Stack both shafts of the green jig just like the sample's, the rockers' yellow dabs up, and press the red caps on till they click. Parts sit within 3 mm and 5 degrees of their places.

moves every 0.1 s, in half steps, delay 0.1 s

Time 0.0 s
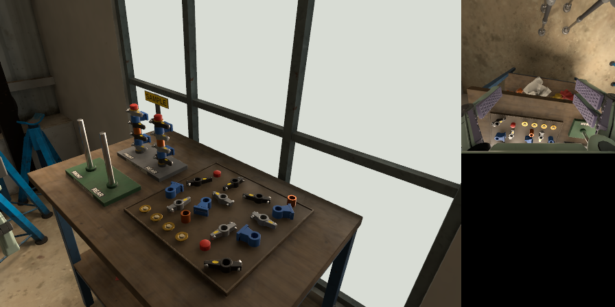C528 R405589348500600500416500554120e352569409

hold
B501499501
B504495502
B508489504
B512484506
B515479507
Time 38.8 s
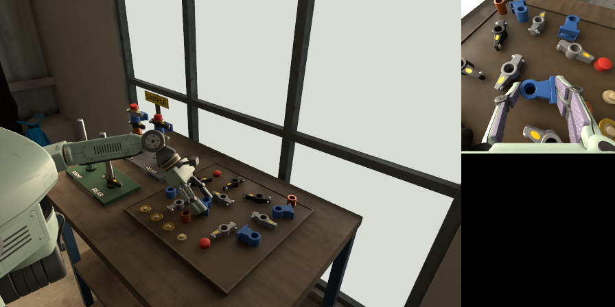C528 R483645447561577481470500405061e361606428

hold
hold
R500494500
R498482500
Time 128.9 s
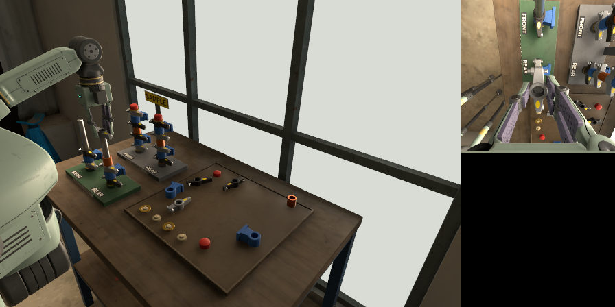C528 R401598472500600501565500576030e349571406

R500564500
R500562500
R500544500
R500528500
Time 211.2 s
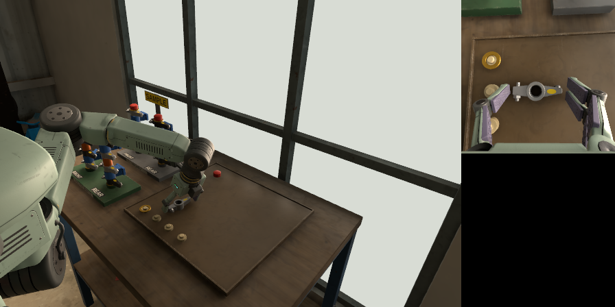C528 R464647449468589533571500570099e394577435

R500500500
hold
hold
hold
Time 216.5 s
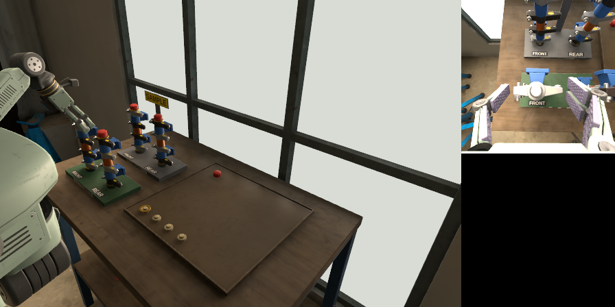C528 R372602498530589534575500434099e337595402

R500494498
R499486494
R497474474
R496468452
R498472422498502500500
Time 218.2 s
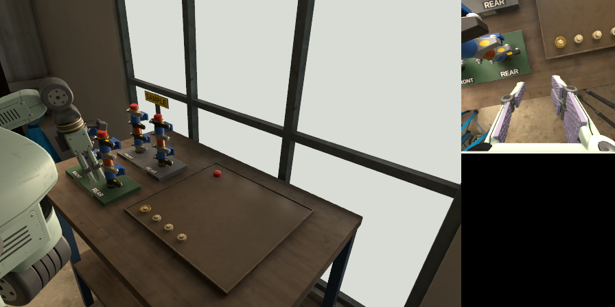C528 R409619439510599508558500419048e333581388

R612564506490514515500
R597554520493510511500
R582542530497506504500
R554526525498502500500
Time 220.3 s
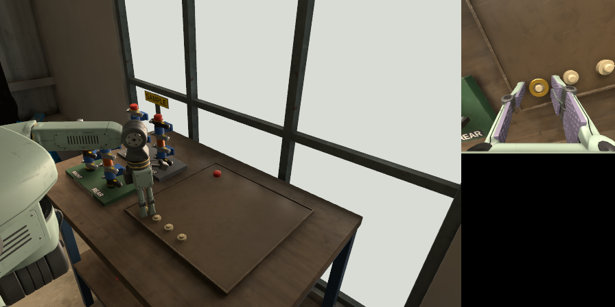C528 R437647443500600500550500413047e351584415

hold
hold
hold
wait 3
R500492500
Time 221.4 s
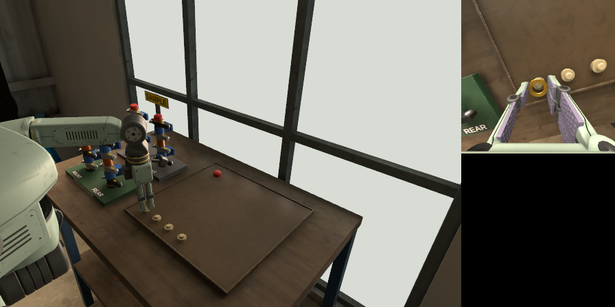C528 R437639444500600500550500414034e352580414

R496398515500484500500
R491388525500466500500e513458488
R485386538502446498500e513472494
R472388550502436498500e513464488
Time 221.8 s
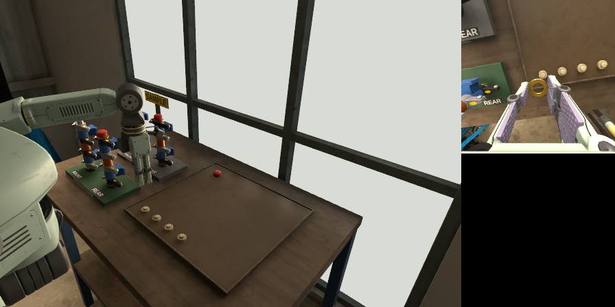C528 R436619448500600501565500424034e353573412

R461394557502432500500
R450406565502430500500e518456486
R441418572502432500500e516482500
R429432578500432500500e516484502
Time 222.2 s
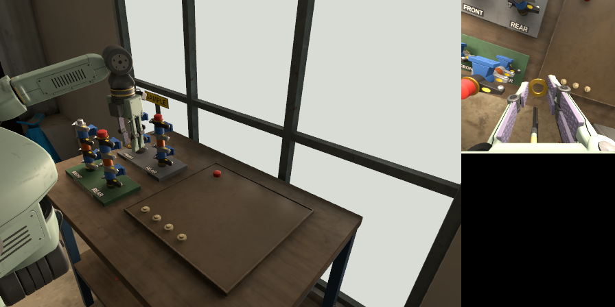C528 R425595463501600502596499471034e357564409

R420442581500430502500e520474497
R411456580500430502500
R405468579500430502500
R397486578500430502500
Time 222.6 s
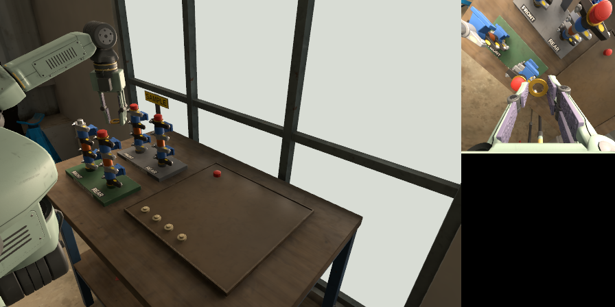C528 R407585479500600501598499521034e361560410

R394498574500430502500
R390510568500432500500
R389520560500436500500
R399528547500454502500
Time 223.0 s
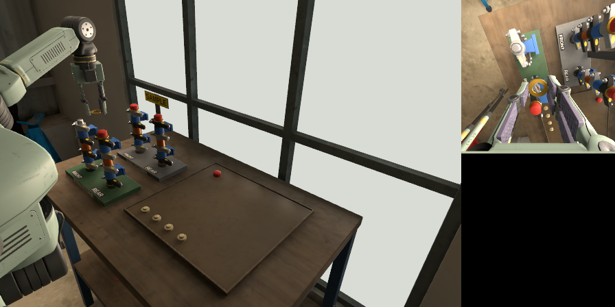C528 R385586494501600500576499565034e365562414

R415530533500472502500
R442522521500486502500
R467516512
R487506506
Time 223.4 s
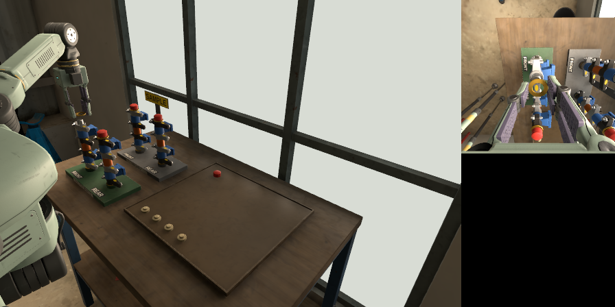C528 R372590499501600500567500574034e365565416

hold
hold
R500502500
hold
hold
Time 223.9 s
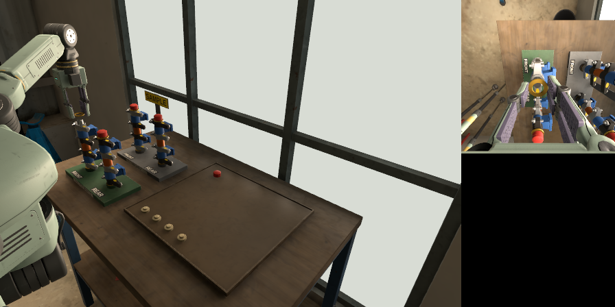C528 R371591499500600500567500574034e365565416

hold
R500508498
R500516498
R500524500
R500528500
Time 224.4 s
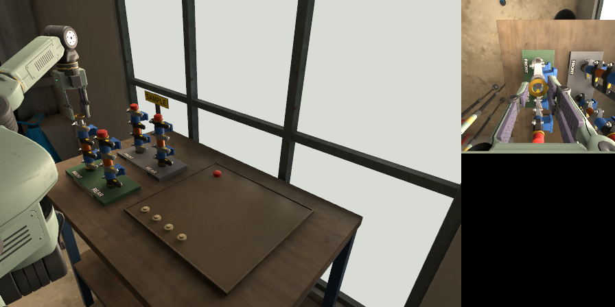C528 R371592499500600500567500574034e364565416

R498528500
R500522500
R500512500
R500504500500500500514
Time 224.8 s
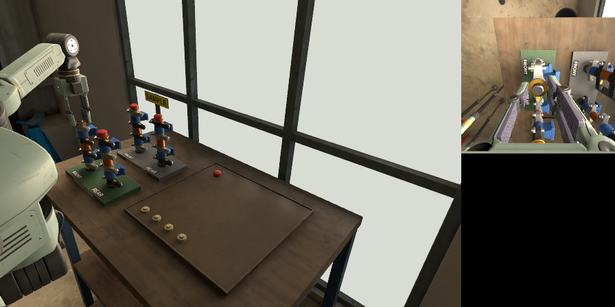C528 R371598499500600500567500574034e360568415

hold
hold
hold
hold
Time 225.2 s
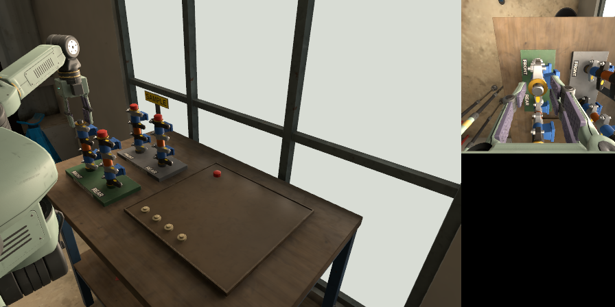C528 R371598499500600500567500574048e360568415

hold
R502494500
R508486497
R525472493
R545464488
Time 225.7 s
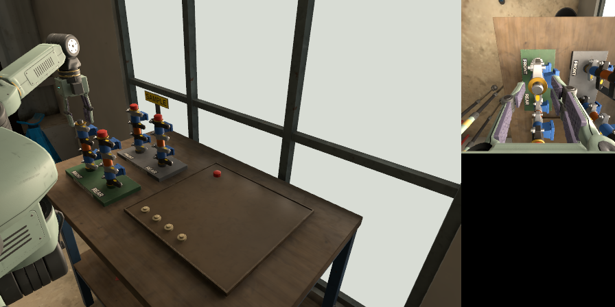C528 R372597499500600500567500574048e361566415

R574458481
R598460476500504500500
R618464475500510500500
R628472474498516498495
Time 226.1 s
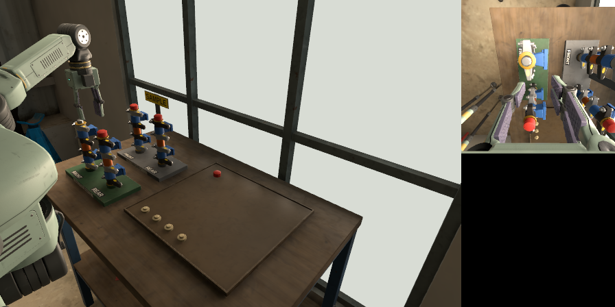C528 R389588494500600500569500573048e366561414

R630480477498518498500
R631488481498518498500
R631498485500520498500
R632508489500520498500
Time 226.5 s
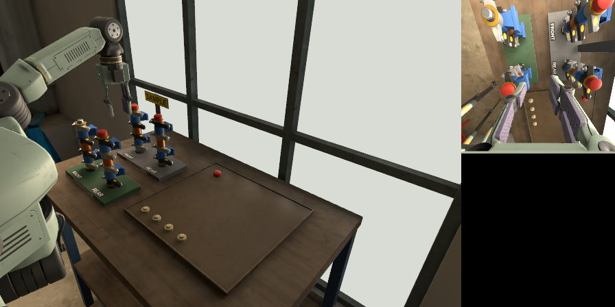C528 R417584489500600499578500563043e377558419

R631518498500520500500
R631530503500520500500
R624542510500520498500
R621550515500520498500
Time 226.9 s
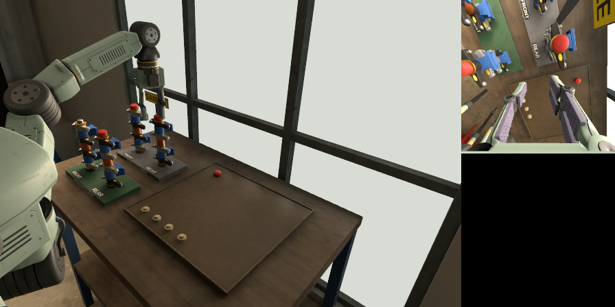C528 R446589489500600499586501551043e393561426

R614564522502520500500
R608574527502518500500
R601584530502518500500
R593592533502516500500
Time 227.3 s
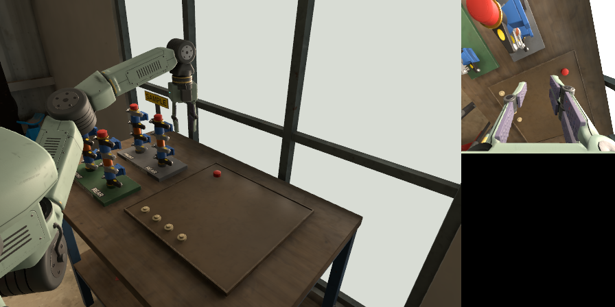C528 R467601492500600499592501539043e407567432

R583602532504512499500
R574608527
R557598517
R541582507
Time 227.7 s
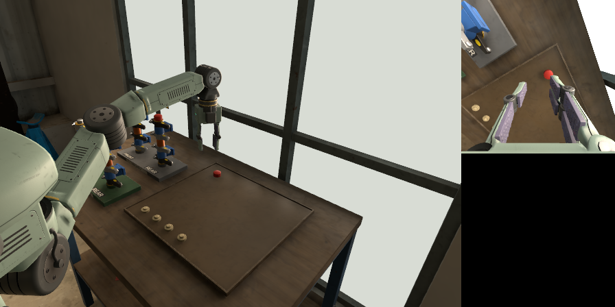C528 R485622498499600500595501531043e423579436

R524556501
R512532498
R504512499
hold
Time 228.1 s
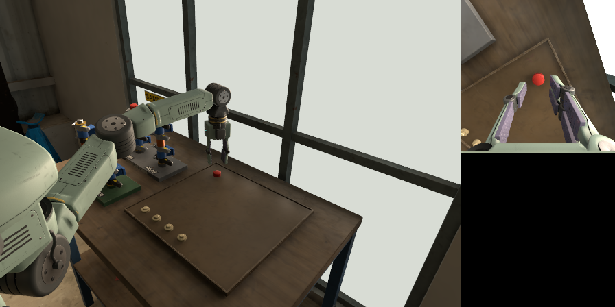C528 R492635498499600500595501531043e426585438

hold
hold
hold
R500522500
R500542500
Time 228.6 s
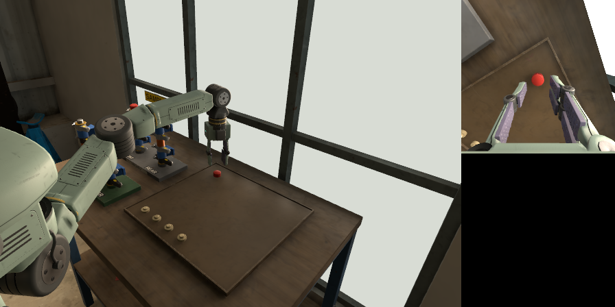C528 R492636498500600501595500531043e425586438

R498552500
R498544500
R500534498
R500522500
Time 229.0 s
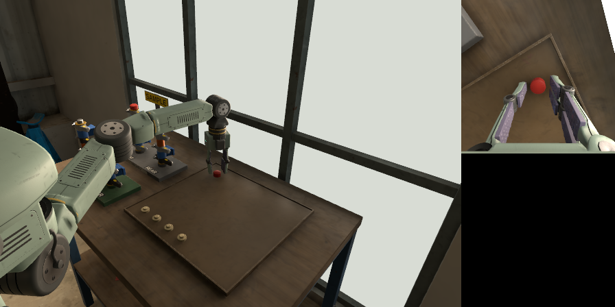C528 R492646498500600500595500531043e423590439

R500512500
hold
hold
R500500500498500500477
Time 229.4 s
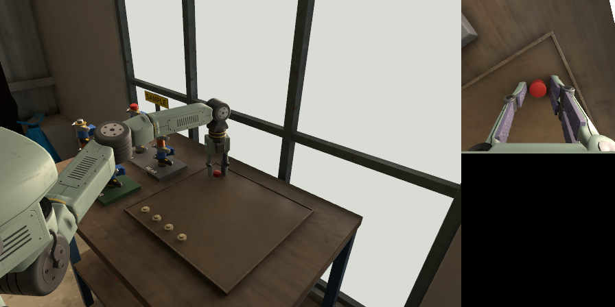C528 R492647498500600501595500531043e423591440

hold
hold
hold
hold
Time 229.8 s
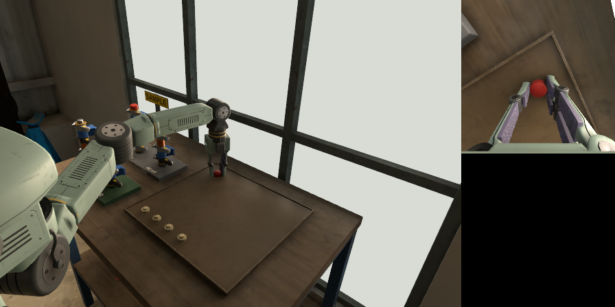C528 R492647498499600500595501531029e424591440

hold
hold
hold
hold
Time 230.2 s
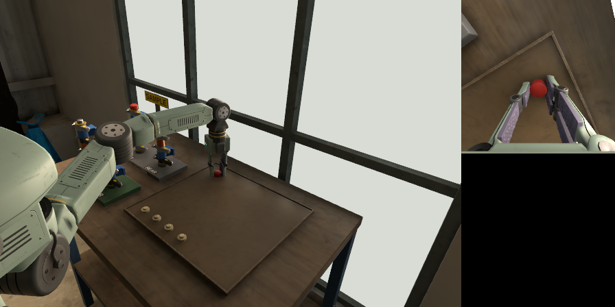C528 R492647498500600500595501531028e424591440

hold
R500492500
R500482498
R493462493
R484444486
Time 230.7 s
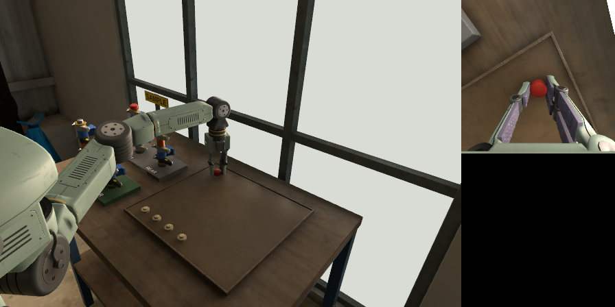C528 R492645498500600500595501531028e424590439

R463422476500494498500
R441410467500486498500
R421410464498470500500
R409412463496454501500
